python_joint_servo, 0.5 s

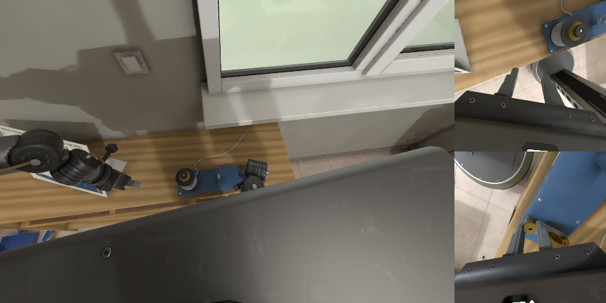R joints -8 5 -37 100 65 -86 26, 312 -170 45, 7 -1 -100, 80 60 5, 23. L joints 82 54 -118 125 -51 -21 -66, 370 290 229, 5 -20 -98, -62 -78 12, 46. Torso joints 914. Base. Camera 112 -13 849, 43 -11 -90, -24 -97 0
right.servo_j([-0.137, 0.081, -0.639, 1.746, 1.127, -1.496, 0.447])
right.gripper.move(0.023)
left.servo_j([1.432, 0.949, -2.056, 2.185, -0.894, -0.359, -1.150])
left.gripper.move(0.046)
torso.move(0.914)
base.move(0.000, 0.000, 0.000)

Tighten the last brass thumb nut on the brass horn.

right.servo_j([-0.136, 0.079, -0.638, 1.743, 1.135, -1.494, 1.224])
right.gripper.move(0.000)
left.servo_j([1.432, 0.951, -2.055, 2.185, -0.894, -0.358, -1.152])
base.move(0.000, 0.000, -0.001)
